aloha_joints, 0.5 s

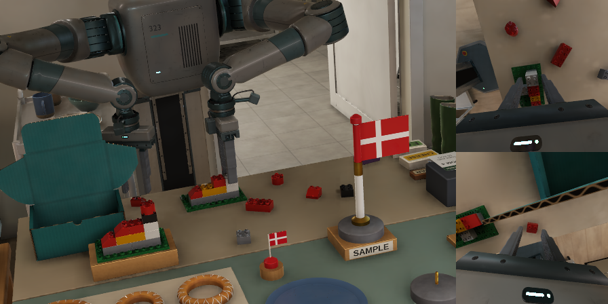R joints 105 50 -124 134 -99 68 -62, 436 -249 48, 0 -1 -100, -56 -83 1, 50. L joints 93 13 -103 102 -90 77 -9, 542 -25 67, 0 0 -100, 99 -13 0, 50. Torso joints 670. Base. Camera 2251 -619 832, -88 31 -36, 37 92 -10
[1.630, 0.224, -1.801, 1.774, -1.566, 1.344, -0.154, 0.39, 1.829, 0.865, -2.164, 2.339, -1.735, 1.182, -1.086, 0.39, 0.670, 0.000, 0.000, 0.000]

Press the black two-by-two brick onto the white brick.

[1.669, 0.371, -1.780, 1.755, -1.520, 1.382, -0.395, 0.39, 1.828, 0.864, -2.164, 2.338, -1.736, 1.181, -1.085, 0.39, 0.670, 0.000, 0.000, 0.000]
